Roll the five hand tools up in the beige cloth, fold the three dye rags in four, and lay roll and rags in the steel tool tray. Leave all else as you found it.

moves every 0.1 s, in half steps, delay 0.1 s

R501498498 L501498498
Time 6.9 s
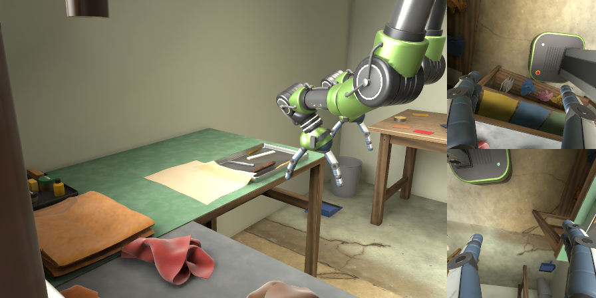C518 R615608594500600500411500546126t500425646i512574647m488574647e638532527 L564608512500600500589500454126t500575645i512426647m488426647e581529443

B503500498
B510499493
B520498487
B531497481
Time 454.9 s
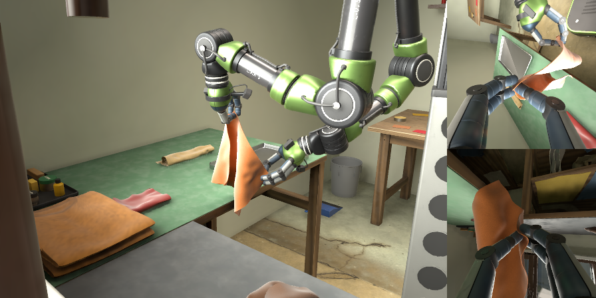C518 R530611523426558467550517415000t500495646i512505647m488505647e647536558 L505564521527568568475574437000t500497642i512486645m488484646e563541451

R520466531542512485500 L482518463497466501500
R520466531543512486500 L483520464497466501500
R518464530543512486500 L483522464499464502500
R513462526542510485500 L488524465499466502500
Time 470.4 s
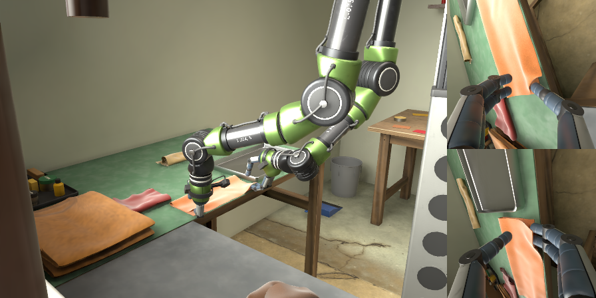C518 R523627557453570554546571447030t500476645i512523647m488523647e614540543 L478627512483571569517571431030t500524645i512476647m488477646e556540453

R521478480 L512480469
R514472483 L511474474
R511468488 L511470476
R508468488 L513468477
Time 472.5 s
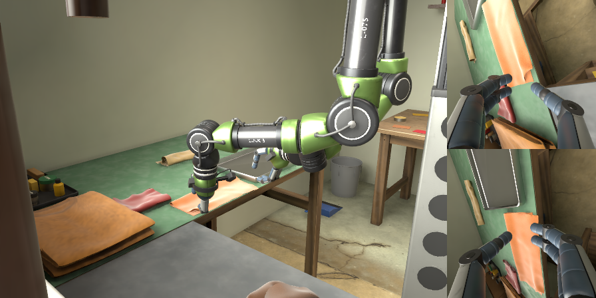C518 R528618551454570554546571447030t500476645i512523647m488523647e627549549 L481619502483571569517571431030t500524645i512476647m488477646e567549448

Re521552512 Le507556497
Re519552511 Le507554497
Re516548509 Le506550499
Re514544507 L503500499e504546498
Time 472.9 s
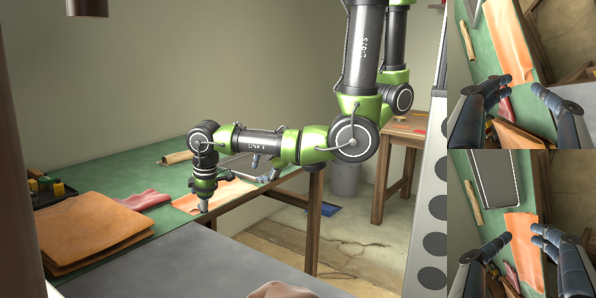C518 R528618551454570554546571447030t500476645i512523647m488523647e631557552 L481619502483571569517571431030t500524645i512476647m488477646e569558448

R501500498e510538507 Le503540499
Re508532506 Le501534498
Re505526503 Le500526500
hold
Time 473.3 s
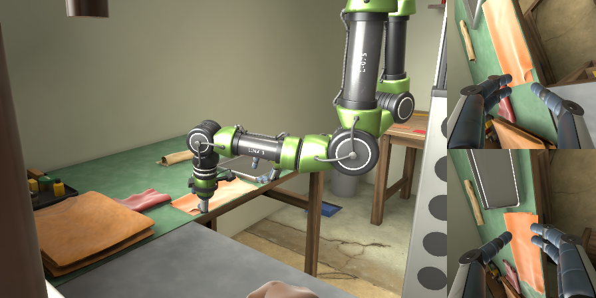C518 R528618551454570554546571447030t500476645i512523647m488523647e633564553 L481619502483571569517571431030t500524645i512476647m488477646e569565448

R502500501
hold
hold
hold
R497500498496504499500t500494500i500506500m500506500 L503500499t500506500i500494500m500494500
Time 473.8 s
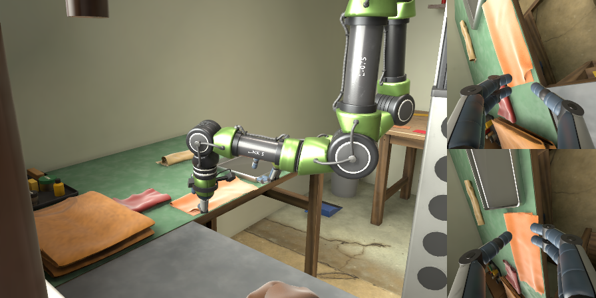C518 R528618551454570554546571447030t500476645i512523647m488523647e633566553 L481619503483571569517571431030t500524645i512476647m488477646e569567448

R491498496491508499500t500485500i500515500m500514500 L504500498t500514500i500487500m500486500
R480496494483516500500t500478500i500522500m500522500 L505500493
R471496492476522500500t500474500i500526500m500526500 L506498492
R464494489468528500500t500480500i500521500m500521500 L507498490
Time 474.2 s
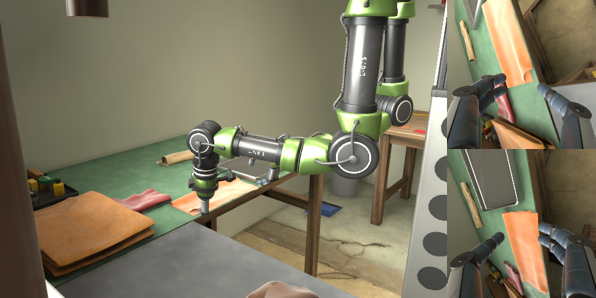C518 R526618551457574552543568440063t500459646i512539647m488539647e631566552 L481619502483571569517571431054t500536645i512466647m488465646e569567448

R461494490465532498500 L507498490
R458494491464532499500 L507498490
R458494491464532499500 L507498490
R458494491464532499500 L507498490
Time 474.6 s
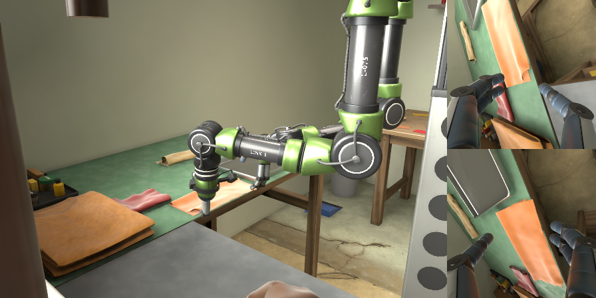C518 R519617549465583543531554422095t500443646i512556647m488555647e623567547 L482619500483571569517571431057t500538645i512464647m488463646e570567448

R456494489464534499500 L507498490
R456494489462534498500 L507498490
R458496491465534498500 L507498490
R460500492466536496500 L510498490500498500500
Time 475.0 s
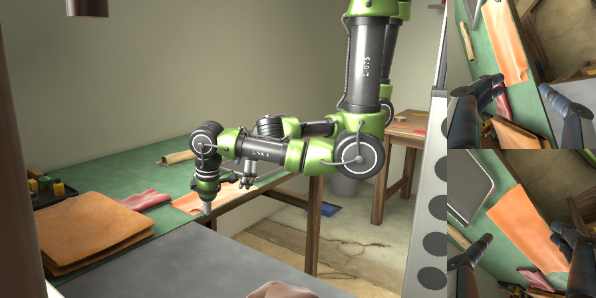C518 R512617547473591531515536408095t500443646i512556647m488556647e612567543 L483619499483571569517571431057t500538645i512464647m488463646e572567447

R461506490473538494500 L510498490500496500500
R461512490474540492500 L512500489500492500500
R459514489478542490500 L511500488499492502500
R458516491478542490500 L512500489499492502500
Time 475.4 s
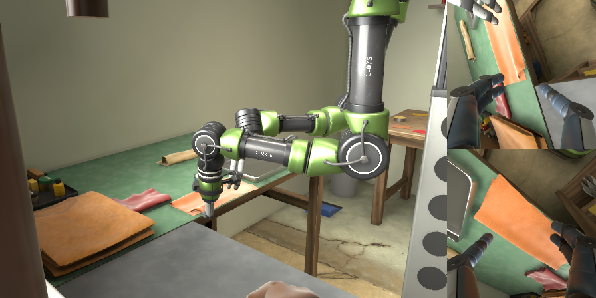C518 R505619545481596520495520402095t500443646i512556647m488556647e600565540 L484619497482571568519571432057t500538645i512464647m488463646e574567447

R460518492479542488500 L512500489500492500500
R460518492479542488500 L512500489500492500500
R461518493479542488500 L512500489500492500500
R461518493478542490500 L512502489500492500500
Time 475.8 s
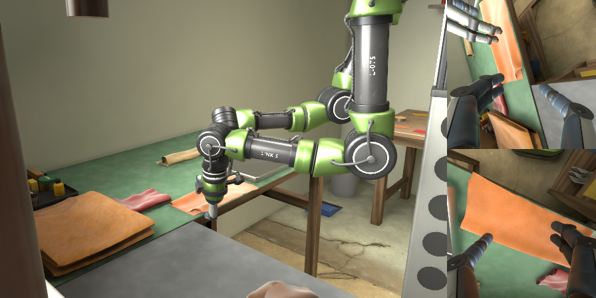C518 R498622544492599512472509404095t500443646i512556647m488556647e584560538 L486619495478571567522571433057t500538645i512464647m488463646e577566446

R464520492478542490500 L512502489500490500500
R471528492482532490500 L511502491500488500500
R481536496487522494500 L511502491500488500500
R491536499 L512504494500490500500
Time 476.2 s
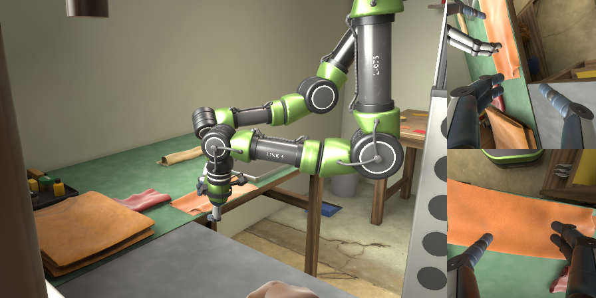C518 R492626542499600502453501412095t500443646i512556647m488556647e569552538 L487619493474571566526571434057t500538645i512464647m488463646e580566445

R497528501 L511502495500492500500
R500516500 L507500497
R503508499500502500500
hold
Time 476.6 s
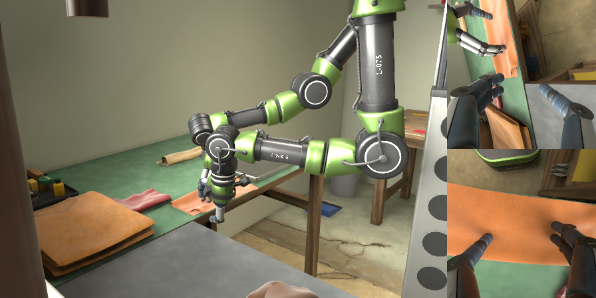C518 R491631542500600500450500414095t500443646i512556647m488556647e564548538 L488620492472571565528570435057t500538645i512464647m488463646e582566444

hold
R502498501
hold
hold
Ri500500499
hold
R503498502
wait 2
R502498501
hold
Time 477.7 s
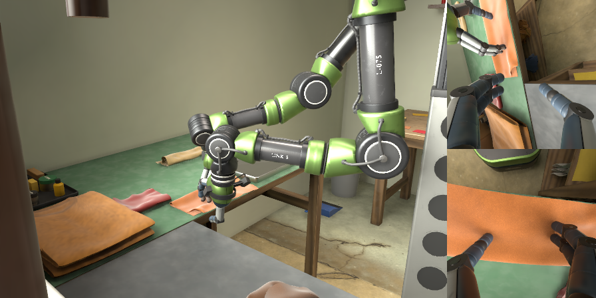C518 R491631542500600500449500414095t500443646i512556646m488556647e564548538 L488620492472571565529570435057t500538645i512464647m488463646e582566444

hold
hold
R503500499
R503502499
hold
R502504501
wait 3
R503502499500498500500i500500501
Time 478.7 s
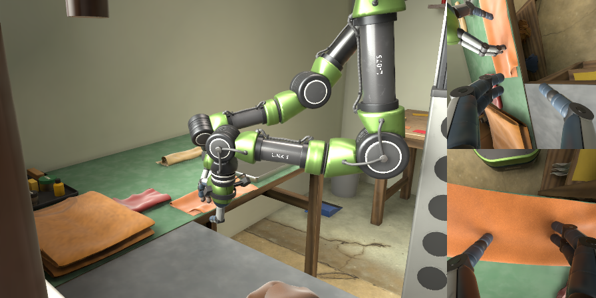C518 R491631542500600500449500414096t500443646i512556646m488556647e564548538 L488620492472571565529570435057t500538645i512464647m488463646e582566444

R501502503500496500500
R498502503500492500500m500501500
R491502506501484498500
R484502509501478498500
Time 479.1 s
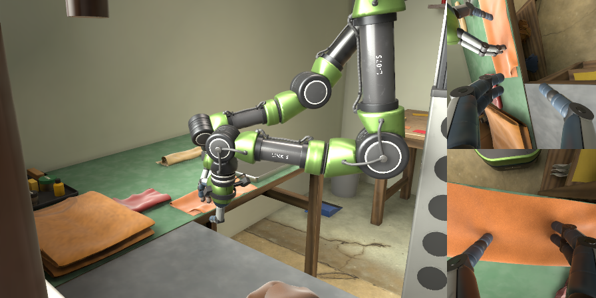C518 R491631542500600499452499413096t500443646i512556647m488556647e564548538 L488620492472571565529570435057t500538645i512464647m488463646e582566444

R480502511502472501500
R477502513502468501500
R478502514502466501500i500499500
R480502515500466500500
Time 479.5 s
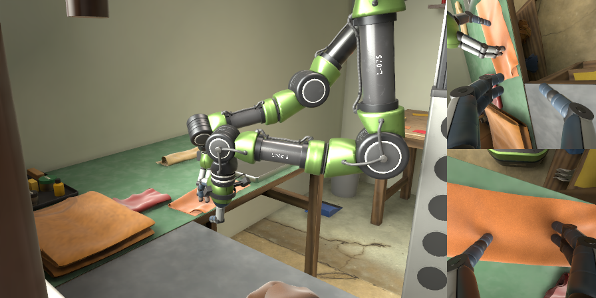C518 R487631544500600499466499406096t500443646i512557647m488556647e563547538 L488620492472571565529570435057t500538645i512464647m488463646e582566444

R481502516500464500500
R483502518500464500500
R483502518502464501500i500498500m500499500
R483502518502464501500
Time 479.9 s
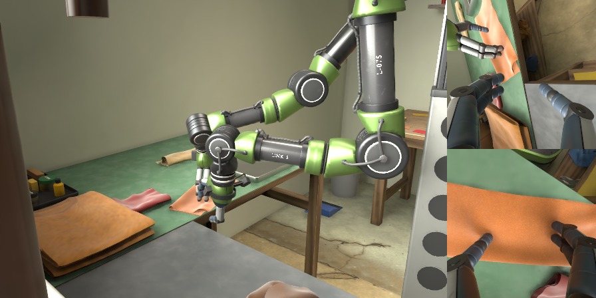C518 R484631546500600499485499401097t500443646i512557647m488557647e562547539 L488620492472571565529570435057t500538645i512464647m488463646e582566444

R486502517502464501500
R488502518502464501500
R491502516500464500500
R493502514500464500500
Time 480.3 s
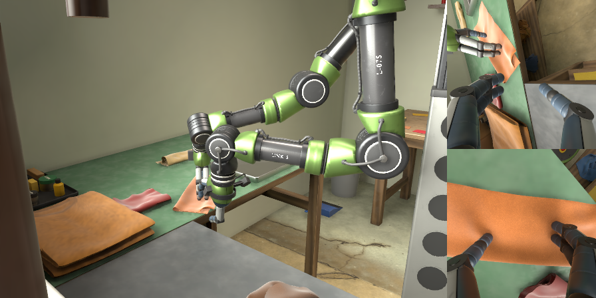C518 R481631549500600499505499400096t500443646i512556646m488557646e563548540 L488620492472571565529570435057t500538645i512464647m488463646e582566444

R495502514500464500500
R495502514502464501500m500499500
R496504512502464501500
R496504512502464501500
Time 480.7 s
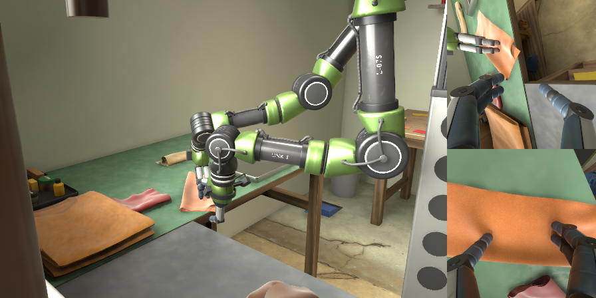C518 R479631551500600500525499403096t500443646i512556646m488556646e566550541 L488620492472571565529570435057t500538645i512464647m488463646e582566444

R498502513500464500500m500499500
R499502512500464500500
R503504509500464500500m500498500
R505504506502464501500
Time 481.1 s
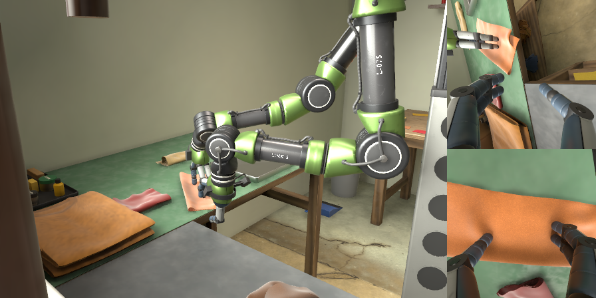C518 R478631553501600499544499410096t500443646i512556646m488556646e568552542 L488620492472571565529570435057t500538645i512464647m488463646e582566444

R509502504502464501500
R512502501500464500500
R512504501500464500500m500500501
R512504501500464500500
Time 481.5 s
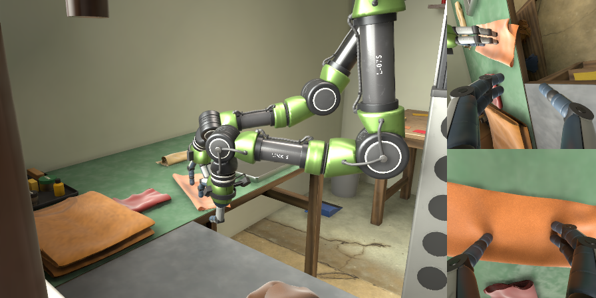C518 R479631553501600500561499421095t500443646i512556646m488555646e573554543 L488620492472571565529570435057t500538645i512464647m488463646e582566444

R513504499500464500500
R514504497500466500500
R516504494502470501500
R520504489502474501500m500501500
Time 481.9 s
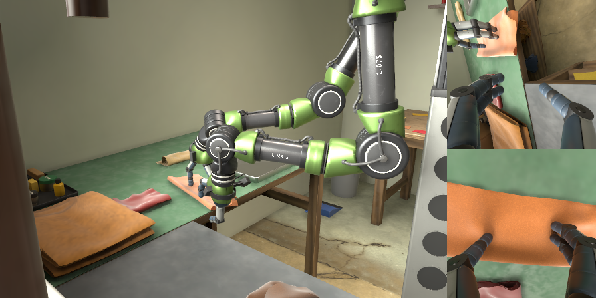C518 R480631553501600500575499434095t500443645i512555647m488555647e577557544 L488620492472571565529570435057t500538645i512464647m488463646e582566444

R525504485500478500500t500501500
R527504482500480500500
R525504481500482500500
R524504483502482501500i500501501
